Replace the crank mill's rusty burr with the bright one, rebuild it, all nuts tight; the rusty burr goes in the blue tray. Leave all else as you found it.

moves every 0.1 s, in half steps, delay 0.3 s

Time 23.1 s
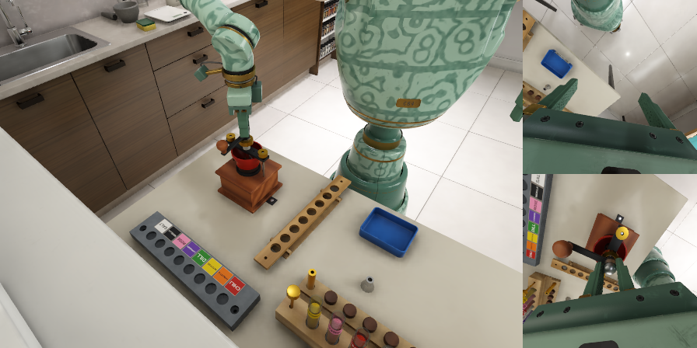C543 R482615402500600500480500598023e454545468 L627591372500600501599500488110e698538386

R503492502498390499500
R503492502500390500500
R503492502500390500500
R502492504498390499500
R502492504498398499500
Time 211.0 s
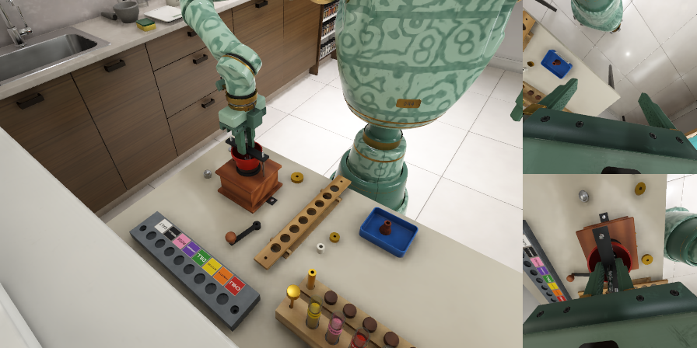C543 R482629402499600500563501577022e454551465 L627591373500600500599500488110e698539386

hold
R500496500
R500478500
R499458502
R500438503
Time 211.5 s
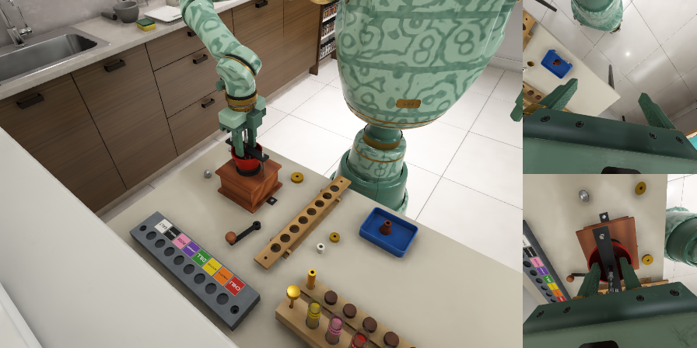C543 R482629402499600500563501577036e454551465 L627591373500600500599500488110e698539386

R502428501
R503434500500498500500
R506448495500496500500
R525464481500488500500
R545478464501478498500
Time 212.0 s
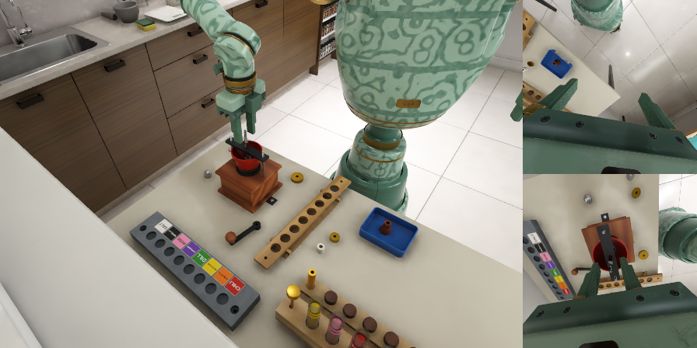C543 R482617402499600500564501577036e454547468 L627591373500600500599500488110e698539386

R560494448501470498500e506550416
R570502438500466500500e513554404
R577510436500464500500
R578518439500466500500
R575524439498464499500
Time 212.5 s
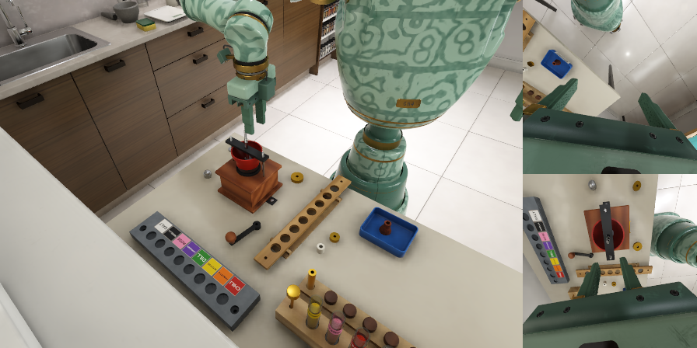C543 R491608395500600500551500586036e454553458 L627591373500600500599500488110e698539386

R572530439498464499500
R571540441498464499500
R568548444498466499500
R562556449498466499500
R558566451498464499500
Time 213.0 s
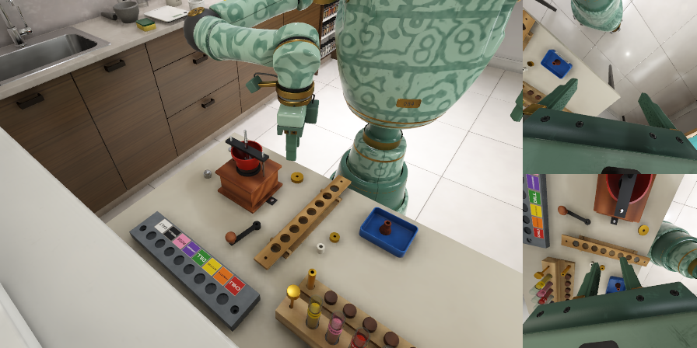C543 R512613377499600500519500598036e463567432 L627591373500600500599500488110e698539386

R550574458497464498500
R544582463496464499500
R532588472497466500500
R522588481497468500500
R511580489497472500500
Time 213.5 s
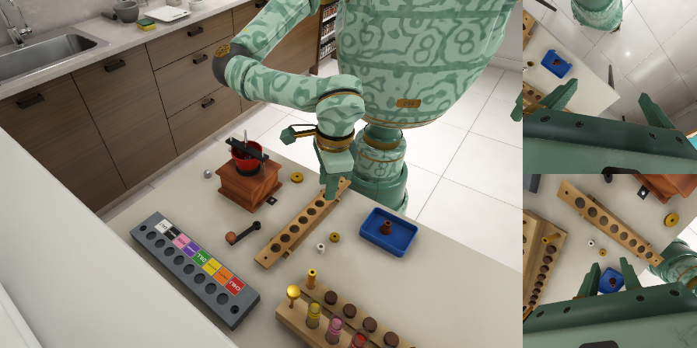C543 R530632362500600500481500598036e482585416 L627591372500600500599500488110e698539386

R505568494498476499500
R501550498498482499500
R497534500497490500500
R497518500497496500500
hold
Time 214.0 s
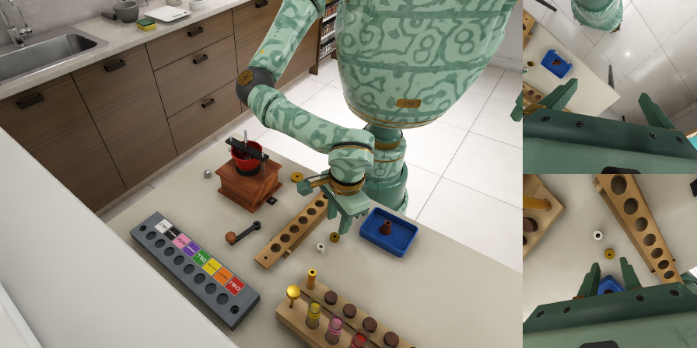C543 R535651358500600500457500590036e490594416 L627591373500600500599500488110e698539386

hold
hold
R499516502
R499534502
R500534500
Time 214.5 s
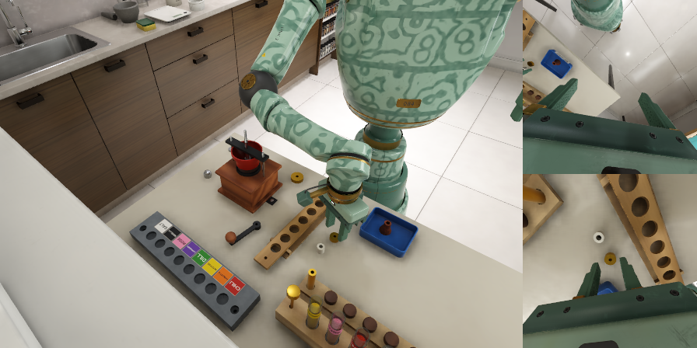C543 R535656358500600499452501588036e491596418 L627591373500600500599500488110e698539386

R500524500
R499514502
R499508502
hold
R502500501
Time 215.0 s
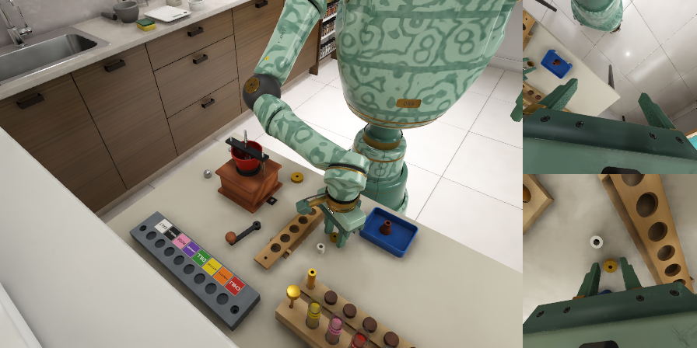C543 R535663358500600499452501588036e493598418 L627591372500600501599500488110e698539386

R502500501500500500464
hold
hold
hold
hold
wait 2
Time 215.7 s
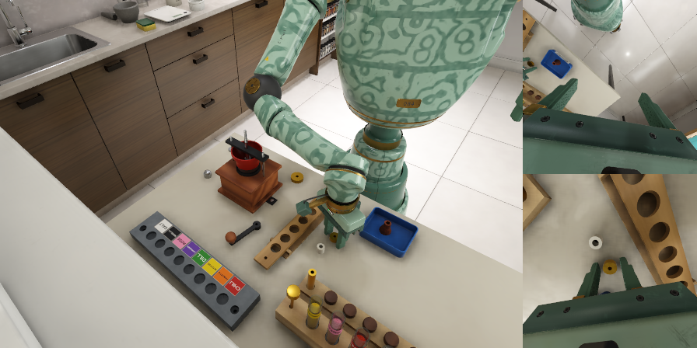C543 R535663358500600499452501588031e494598419 L627591373500600500599500488110e698539386

hold
R500478500
R500454500e491490498
R499428502500496500500
R498410503500492500500
R491400508500480500500
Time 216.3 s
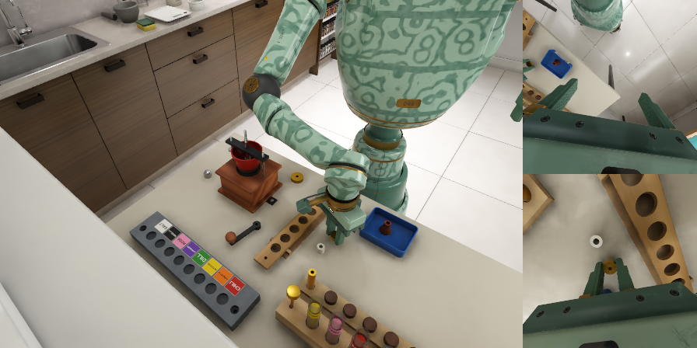C543 R535660358500600499452501588023e493598419 L627591372500600501599500488110e698539386

R481400518503470500500
R467408530503466500500
R454416540500464500500
R442428549500464500500
R435438556502464501500
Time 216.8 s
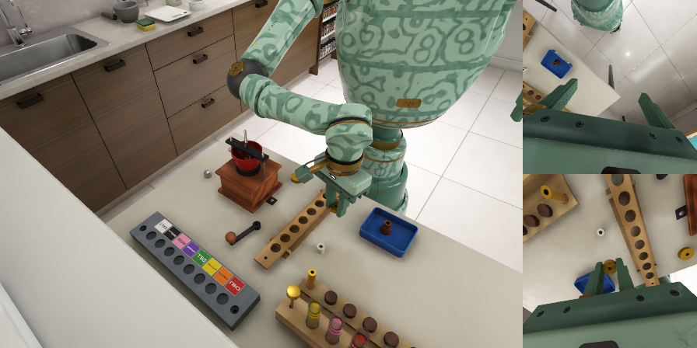C543 R531633362500600499436501577023e482586418 L627591372500600501599500488110e698539386

R431448560502462501500
R427456562502462501500
R426466564502464501500
R423470567502464501500e453460587
R422476569500464500500e460456595
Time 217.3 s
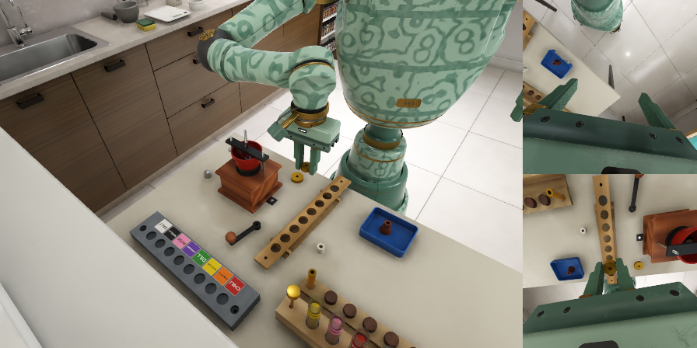C543 R513618376500600499414501551023e465574432 L627591373500600501599500488110e698539386

R422480569500464500500e466438597
R422486569502464501500
R422490566502464501500
R424496563500464500500
R431500558500466500500
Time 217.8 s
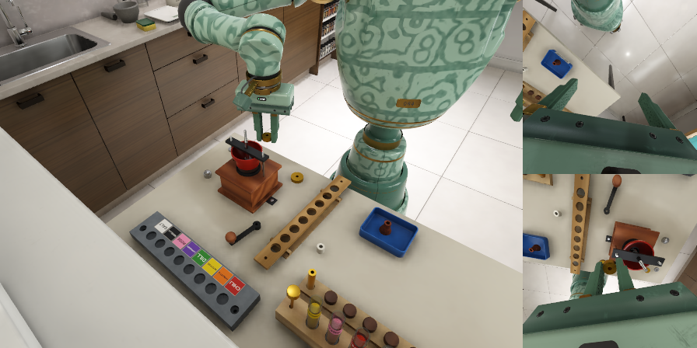C543 R494612392501600499403501523023e456563453 L627591373500600501599500488110e698539386

R441506550500472500500
R454512540500478500500
R472526524500486500500
R487540510500494500500
R496540502
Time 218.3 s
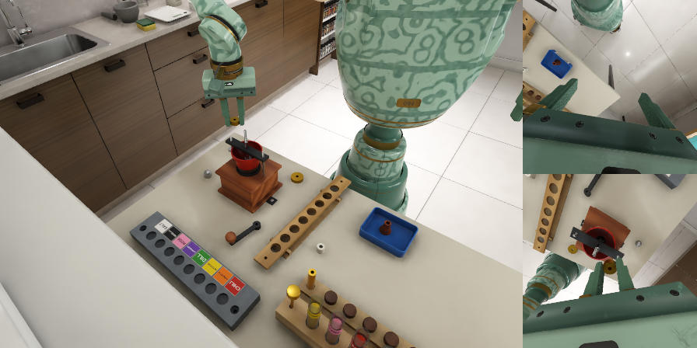C543 R474613409501600500400501492023e456532475 L627591373500600501599500488110e698539386

R500530500
R500514500
hold
hold
R502502501
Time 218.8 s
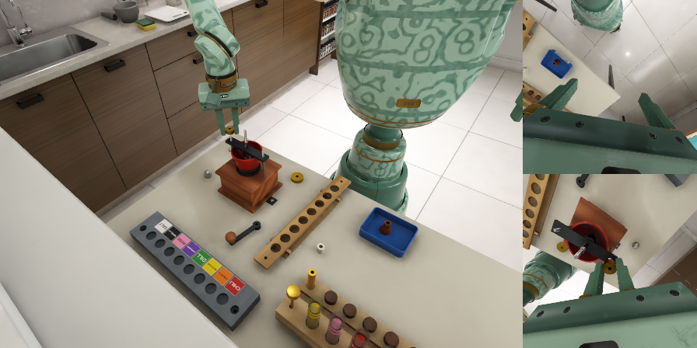C543 R472622410501600500401501489023e455535474 L627591373500600500599500488110e698539386

R502506501500498500500
R502512501
R500516500
R499516502
R500516500
hold
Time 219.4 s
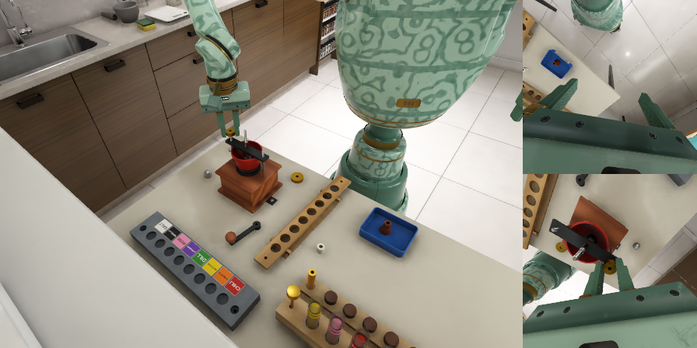C543 R472624410501600500401501488023e455536474 L627591373500600500599500488110e698539386

hold
hold
R500502500500546500500
R500502500500594500500
R500504500500610500500
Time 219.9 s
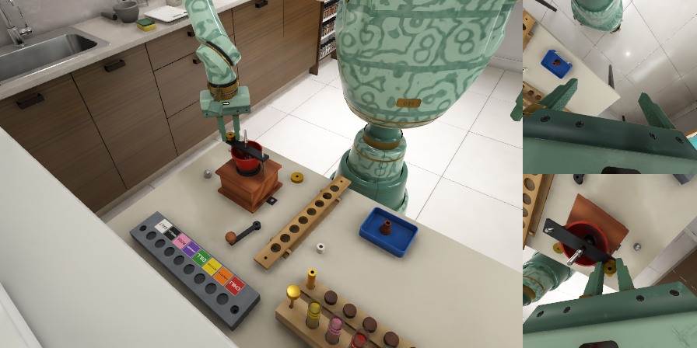C543 R472626411501600500401501488023e455537473 L627591373500600500599500488110e698539386

R500504500500612500500
R500504500500612500500
R500504500500612500500
R501506498500612500500
R501506498500612500500e498510499
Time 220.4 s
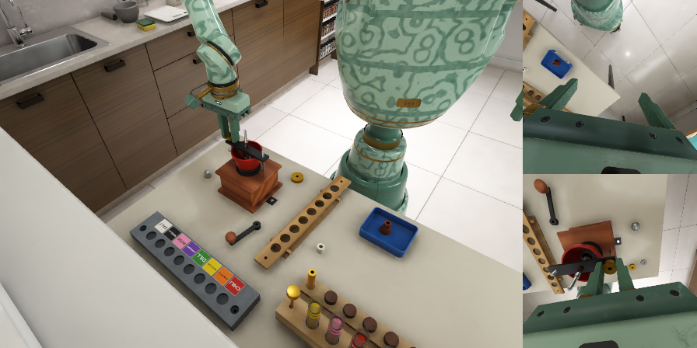C543 R472627411500600499426501568023e455536473 L627591373500600500599500488110e698539386

R501506498501610498500
R501506498501612498500
R501506498500612500500
R501506498500612500500
R501506498500612500500
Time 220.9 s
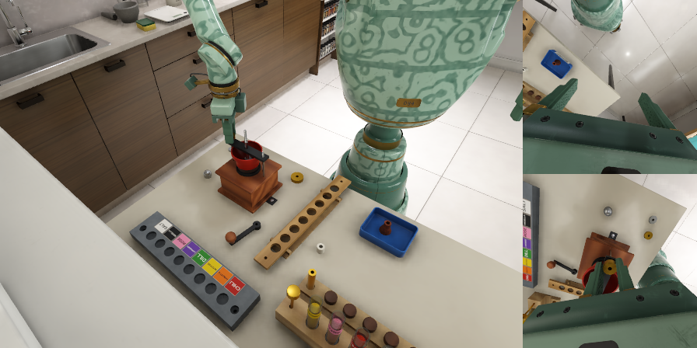C543 R472627411499600499521501598023e455536473 L627591373500600500599500488110e698539386

R501506498500612500500
R501506498500612500500
R501506498498610499500
R501506498498612499500e499508504
R501506498500612500500
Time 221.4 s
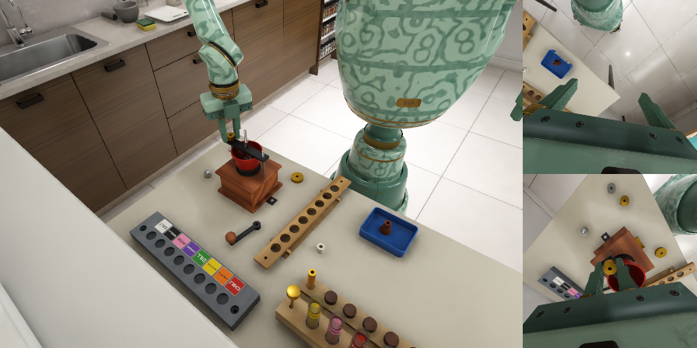C543 R472627411499600501598501521023e455536472 L627591373500600500599500488110e698539386

R501506498501612498500
R501506498498610499500
R501506498500612500500
R501506498500612500500
R501506498500612500500
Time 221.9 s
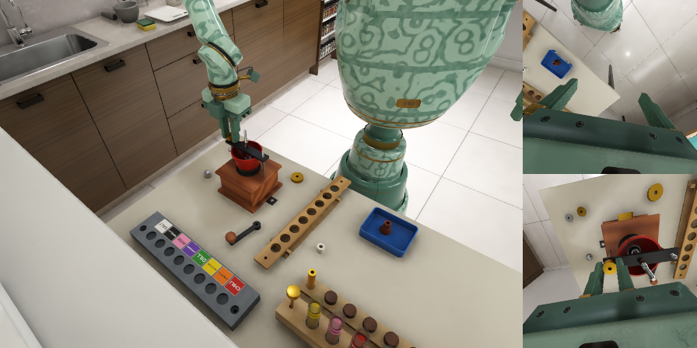C543 R472627411500600501567501426023e455536472 L627591373500600500599500488110e698539386

R501506498500604500500
R501506498500566500500
R501506498498524499500
hold
hold
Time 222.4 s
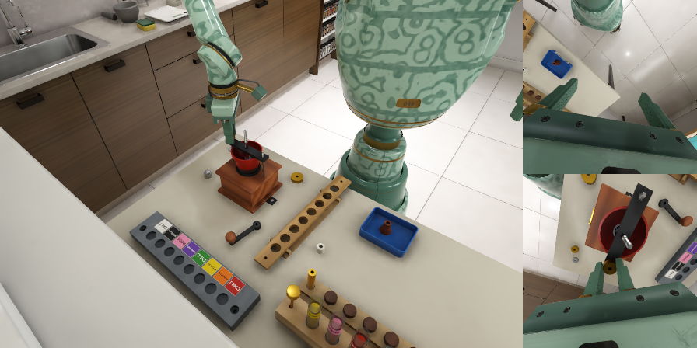C543 R472627411500600501486501401023e455535471 L627591373500600500599500488110e698539386

R501506498501500498513
hold
hold
hold
R499498502499494502500
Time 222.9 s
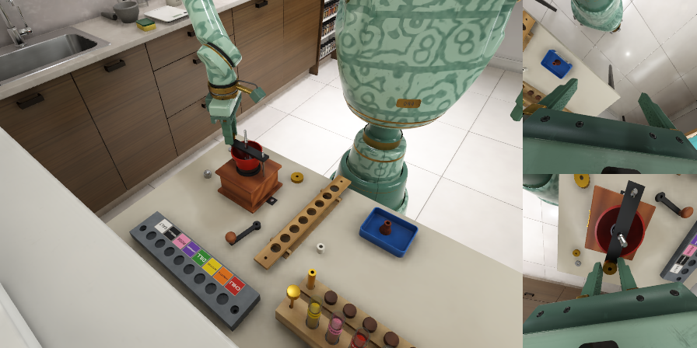C543 R472628411501600501482501402036e455536471 L627591373500600500599500488110e698539386

R499498502499454502500
R500498500500412500500
R500498500500394500500
R499498502500390500500
R500498503500390500500
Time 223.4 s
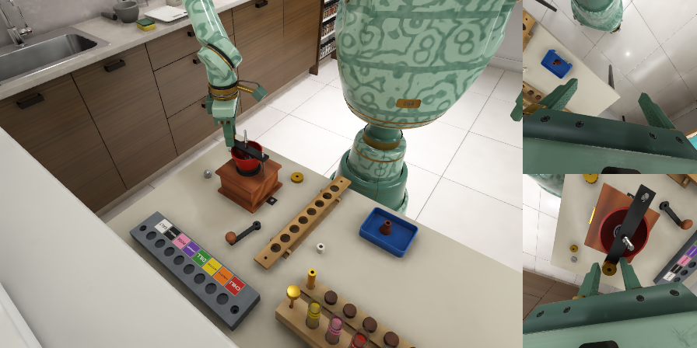C543 R472627411500600501505501400036e455535471 L627591373500600500599500488110e698539386

R502498501500388500500
R500498500500388500500
R500498500500390500500
R500498500500392500500
R499498502500390500500e500506507
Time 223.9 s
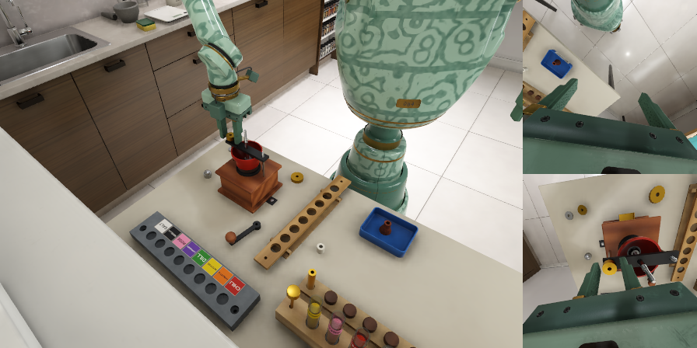C543 R472627411499600501593501464036e455536471 L627591373500600500599500488110e698539386

R500498503500390500500
R500498500500392500500
R500498500500390500500
R500498500500390500500
R502498501500388500500
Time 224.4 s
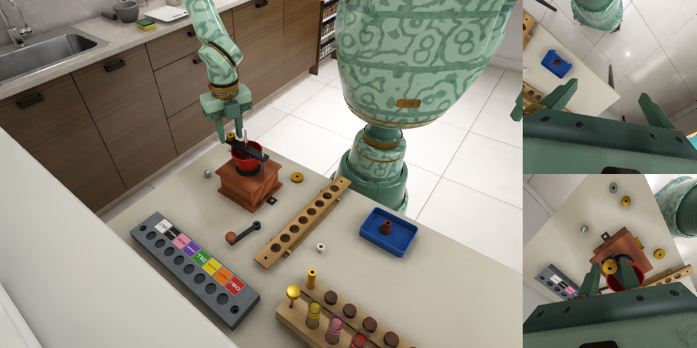C543 R472627411499600500585501553036e455536472 L627591373500600500599500488110e698539386

R502498501497390500500
R500498500497390500500
R500498500500390500500
R500498500500390500500
R500498500500390500500
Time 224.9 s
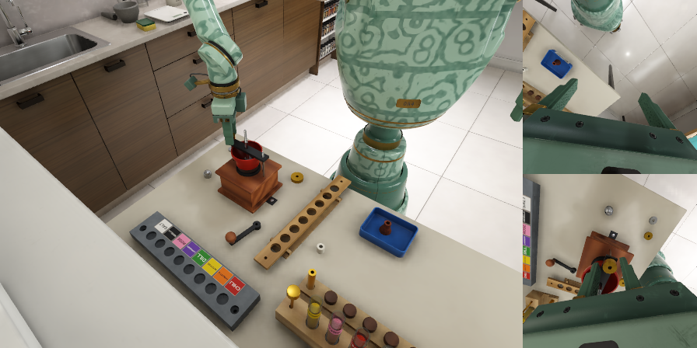C543 R472626411500600499497501600036e455536473 L627591373500600500599500488110e698539386

R500498503500392500500
R500498503500390500500
R500498500499390502500
R500498500498396499465
R502498501498436499500
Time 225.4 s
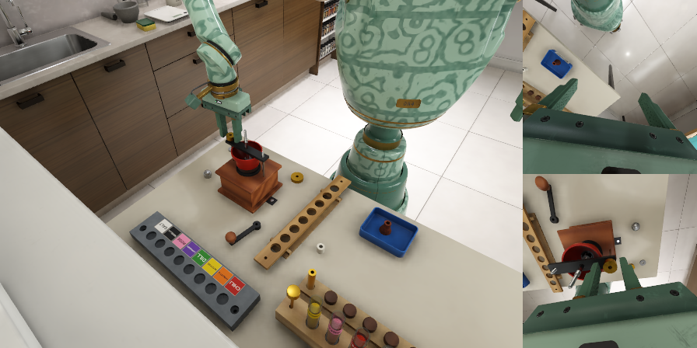C543 R472626411501600500408501539036e455536473 L627591373500600500599500488110e698539386

R502498501500478500500
hold
R502498501500508500500
R502500501500546500500
R502500501500588500500
